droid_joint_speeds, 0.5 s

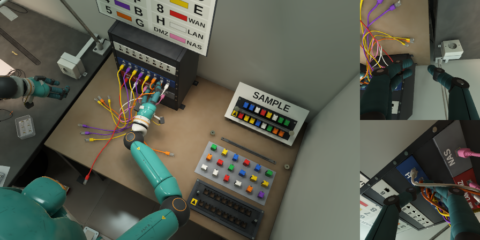R joints 62 34 -68 86 -39 -56 -44, 679 -68 203, 99 13 7, -1 53 -85, 10, tips 0 -4 145, 12 14 144, -12 33 146. L joints 64 81 -57 126 54 -62 -31, 501 254 197, 62 -11 -77, 19 98 1, 31, tips 0 24 145, 12 -23 147, -12 -23 147. Torso joints 480. Base. Camera 162 -394 1171, 40 17 -90, 46 -89 3

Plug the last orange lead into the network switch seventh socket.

[0.01, -0.01, 0.01, -0.05, 0.00, 0.03, 0.02, 1.00, 0.000, 0.000, 0.000, 0.000, 0.000, 0.000, 0.000, 0.000, 0.000, 0.00, 0.00, 0.00, -0.01, 0.00, 0.00, 0.00, 0.76, 0.000, 0.000, 0.000, 0.000, 0.000, 0.000, 0.000, 0.000, 0.000, 0.000, 0.000, 0.000, 0.000]
